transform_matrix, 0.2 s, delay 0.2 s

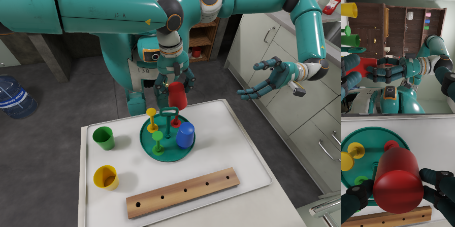R 313 35 234, 0 16 -99, 0 99 16, 49, tips 0 -34 145, 12 32 147, -12 32 146. L 404 228 308, 1 -100 0, 0 0 100, 88, tips 0 53 146, 12 -52 147, -12 -52 147. Base. Camera 683 -112 628, -57 20 -80, 28 96 4
right matrix: -1.000 0.000 0.000 0.313 0.000 0.987 0.160 0.035 0.000 0.160 -0.987 0.234; gripper: 0.049; thumb: 0.000 -0.034 0.145; index: 0.012 0.032 0.147; middle: -0.012 0.032 0.146
left matrix: 1.000 -0.003 0.005 0.404 0.005 0.001 -1.000 0.228 0.003 1.000 0.001 0.308; gripper: 0.088; thumb: 0.000 0.053 0.146; index: 0.012 -0.052 0.147; middle: -0.012 -0.052 0.147
base: 0.000 0.000 0.000

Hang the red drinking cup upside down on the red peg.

right matrix: -1.000 0.000 0.000 0.306 0.000 1.000 -0.007 0.031 0.000 -0.007 -1.000 0.224; gripper: 0.034; thumb: 0.000 -0.024 0.143; index: 0.012 0.024 0.145; middle: -0.012 0.024 0.144
left gripper: 0.089; index: 0.012 -0.053 0.147; middle: -0.012 -0.053 0.147
